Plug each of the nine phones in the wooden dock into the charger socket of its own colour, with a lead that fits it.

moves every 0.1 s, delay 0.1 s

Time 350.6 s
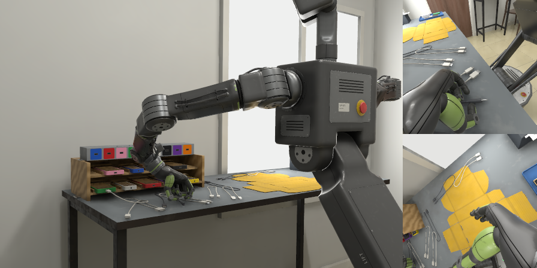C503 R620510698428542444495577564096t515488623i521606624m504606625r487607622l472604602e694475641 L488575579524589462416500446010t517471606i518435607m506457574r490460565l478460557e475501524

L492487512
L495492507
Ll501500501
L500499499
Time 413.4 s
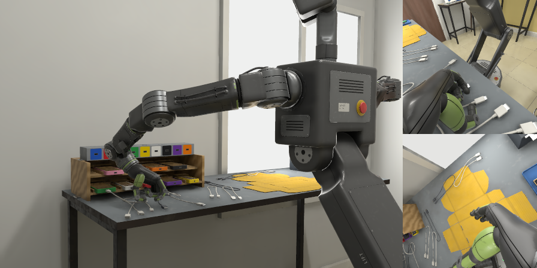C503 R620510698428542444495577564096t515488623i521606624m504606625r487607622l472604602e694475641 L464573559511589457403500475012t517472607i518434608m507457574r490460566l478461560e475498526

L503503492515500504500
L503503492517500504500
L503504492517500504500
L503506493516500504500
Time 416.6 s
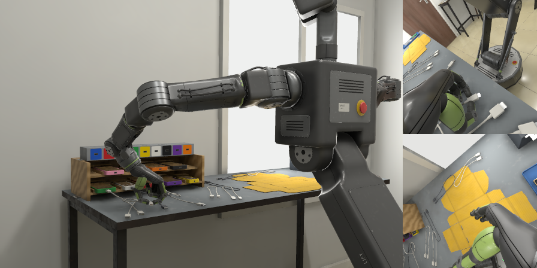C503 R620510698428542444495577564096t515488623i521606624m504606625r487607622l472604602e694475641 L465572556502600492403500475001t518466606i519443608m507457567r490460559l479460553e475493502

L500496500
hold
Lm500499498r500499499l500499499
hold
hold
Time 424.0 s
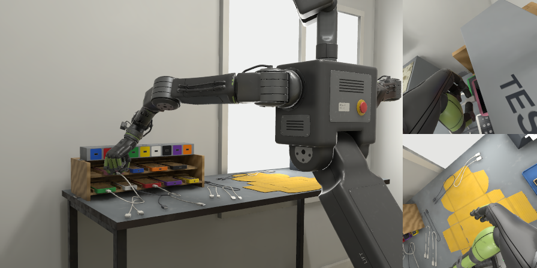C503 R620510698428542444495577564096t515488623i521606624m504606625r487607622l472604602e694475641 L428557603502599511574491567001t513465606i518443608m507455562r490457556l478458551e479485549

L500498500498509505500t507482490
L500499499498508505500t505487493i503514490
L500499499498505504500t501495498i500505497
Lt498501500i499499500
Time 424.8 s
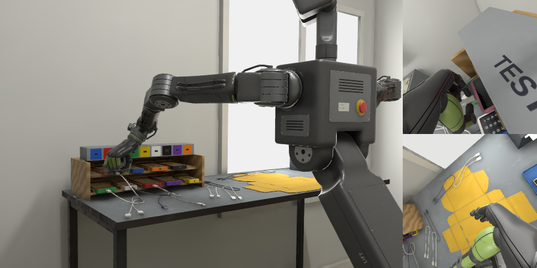C503 R620510698428542444495577564096t515488623i521606624m504606625r487607622l472604602e694475641 L428557602495600506582500557008t513470607i518439609m507455562r490457556l478458551e478484546

Lm500501508r500502507l500501504
Lt502498500m500500506r500501504l500501503
L501499497500501500500m499500505r500499503l500500502
L503499494r500500502
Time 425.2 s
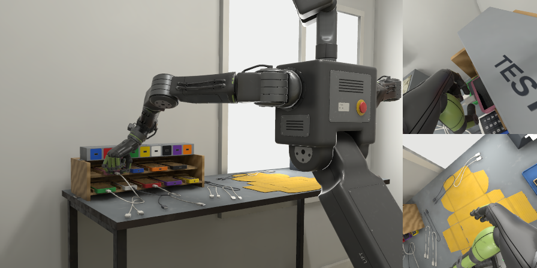C503 R620510698428542444495577564096t515488623i521606624m504606625r487607622l472604602e694475641 L428557602495600506582500557010t517471607i517435608m507456572r490459562l478460556e478484546

L505499490501502500500i500501500r500500502l501500502
L507500487501503500500
L505500491r500500502l500500502
Lr500501501
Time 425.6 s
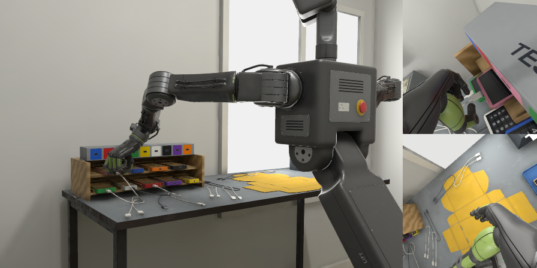C503 R620510698428542444494577564096t515488623i521606624m504606625r487607622l472604602e694475641 L431557598495600507584500554009t517470607i518436608m506457574r490459564l479460558e476483541

Lr500501501
Lt500499499i500502499l501501501
Lt501493497i501507497m500500498r500500499l501500499
Lt501498499i501502499m500499500r500501500l501500500
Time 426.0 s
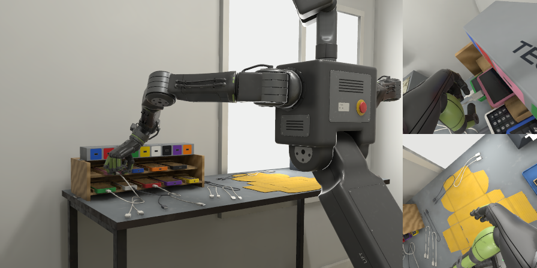C503 R620510698428542444495577564096t515488623i521606624m504606625r487607622l472604602e694475641 L431558598495600507584500554006t517468606i518438607m506457573r490460566l479461559e476483540

Lt501493497i501507497m500500499r500500498l500500499
Lt500501501i500501501m500500501r500500501l500500501
Lt501495498i501506498m500500499r500499498l500500499
Lt500501501i500500501m500500501r500500501l500500501
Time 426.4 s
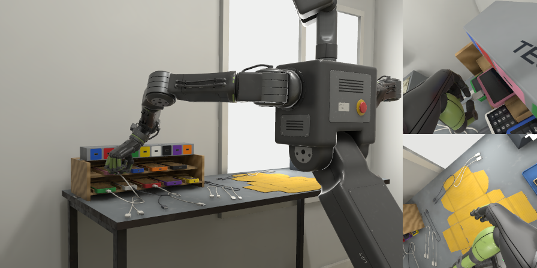C503 R620510698428542444495577564096t515488623i521606624m504606625r487607622l472604602e694475641 L431557598495600507584500554001t518465605i519442606m506457573r490460565l479461559e476483540

Lt499502502i499497502m500500502r500500501
hold
hold
L501500498506500504500t500501500
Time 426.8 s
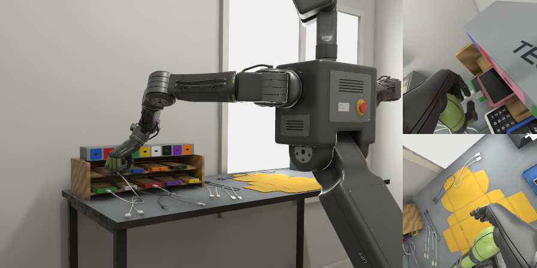C503 R620510698428542444495577564096t515488623i521606624m504606625r487607622l472604602e694475641 L431557598495600507584500554003t517466606i518440608m506457574r490460566l479461559e476483540

L501501498512499508500
L501501498514499509500
L502501498514499509500
L502502498514499509500
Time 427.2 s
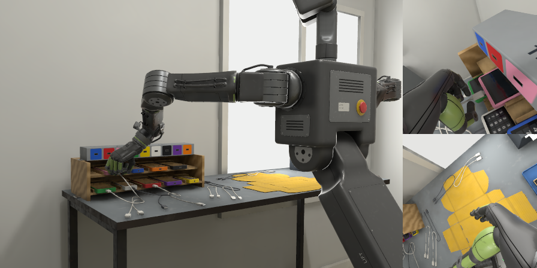C503 R620510698428542444494577564096t515488623i521606624m504606625r487607622l472604602e694475641 L431558599484596523583500555004t517467606i518439608m506457575r490460566l479461559e474483534

L502502499514499509500
L501501499509499505500
hold
hold
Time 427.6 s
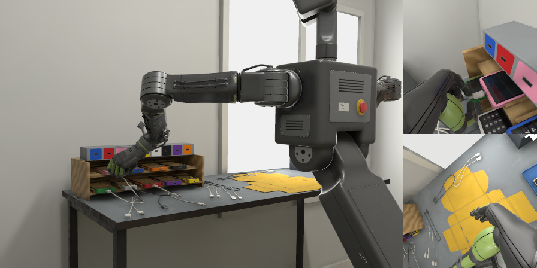C503 R620510698428542444494577564096t515488623i521606624m504606625r487607622l472604602e694475641 L431558599474589538582500557004t517467606i518439608m506457575r490460566l479461559e473484527

Lt500495500i501505500
hold
Li501505500
Li500505499
Li500505499
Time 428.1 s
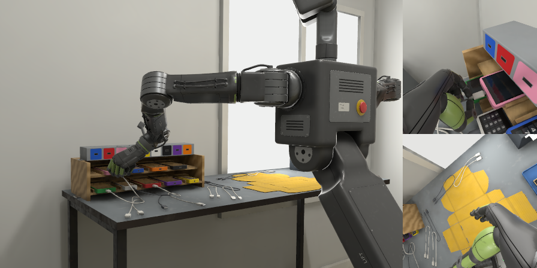C503 R620510698428542444495577564096t515488623i521606624m504606625r487607622l472604602e694475641 L431559599475589537582500557000t517462606i519444608m506457575r490460566l479461559e473484527

Lt500499500i500505499
Lt500497500i501505499
Lt500496500i501505499
Lt500496500i501505498
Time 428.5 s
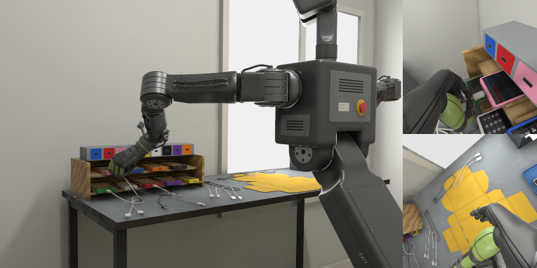C503 R620510698428542444495577564096t515488623i521606624m504606625r487607622l472604602e694475641 L431559599475589537582500557000t517462606i519447609m506457574r490460566l479461559e473484527

Lt500500499i500502499
Lt501495497i501506496m500499499r500500499l500500499
Lt501491494i502510493m500500497r500500497l501500497
Lt502488493i503512492m500500497
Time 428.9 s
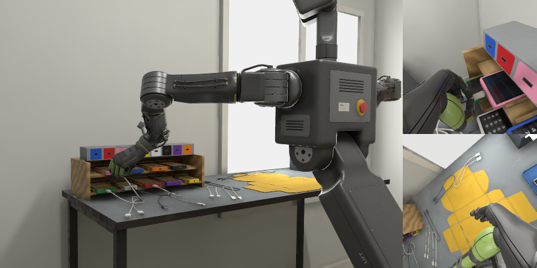C503 R620510698428542444495577564096t515488623i521606624m504606625r487607622l472604602e694475641 L431558599475589537582500557000t517461606i519448608m506457574r490460565l478461559e473484527

L500498501i502511493m500500497r500500497l501499497
L499498503m500500497r500500497l501500498
L497498505m500500497l500500498
L496498507m500500497r500500497l500500498
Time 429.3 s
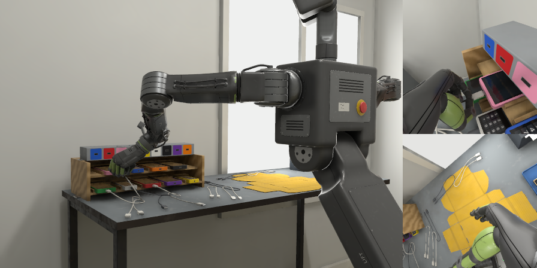C503 R620510698428542444494577564096t515488623i521606624m504606625r487607622l472604602e694475641 L431558600475589537582500557000t517459605i520450607m506457570r490460562l479460556e473484528

L496498509m500500497l500500498
L496499510m500500497r500499497l500499498
L496498511m500500497l500499498
L495497512501501501500
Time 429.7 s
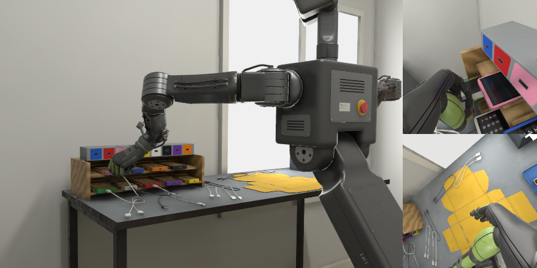C503 R620510698428542444494576564096t515488623i521606624m504606625r487607622l472604602e694475642 L430559600474589537582500558000t517459605i520450607m506457566r490459558l479460553e474485530

L495497513m500499498r499499498l500499499
Ll500499499
Lr500499499
Lm500499499r500498499
L495497512
L497497508
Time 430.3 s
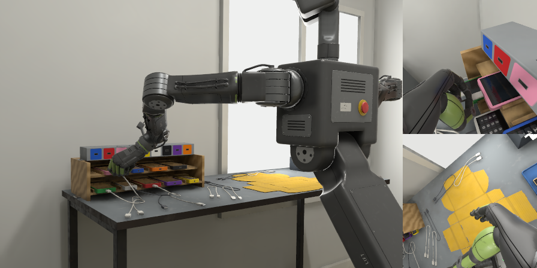C503 R620509697428542444494576564096t515488623i521606624m504606625r487607622l472604602e694475642 L430559600474589537581500558000t517458605i520449607m506455563r490458556l478458551e474485531

L499497503
L500497500
L501497499t502491495i502510494
L501497499t501495497i501505496m500501503r500501502l500501501
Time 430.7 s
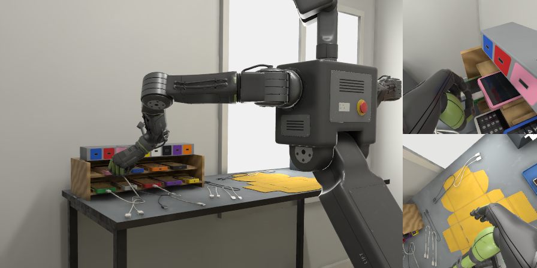C503 R620510698428542444495577564096t515488623i521606624m504606625r487607622l472604602e694475641 L430558600474589537582500557000t517458605i520449607m506455563r490457556l478458551e473485529

Lt500504500i499495499m500501507r500501503l500501503
L501498500t500510503i498488501m500501509r500502508l501503506
Lt500511502i498488501m500501508r500501505l501502507
Lt501509501i499491500m500500505
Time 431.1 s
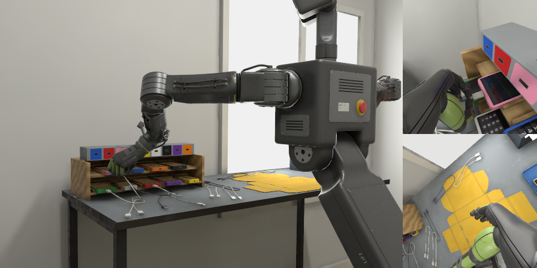C503 R620510698428542444495577564096t515488623i521606624m504606625r487607622l472604602e694475641 L430558600474589538582500557000t517462605i519443607m506456569r490458560l478460554e473485528

Lt501503500i500497500r500500502
hold
L500498498t500499500i500501500r500500502
L501495496i500501500
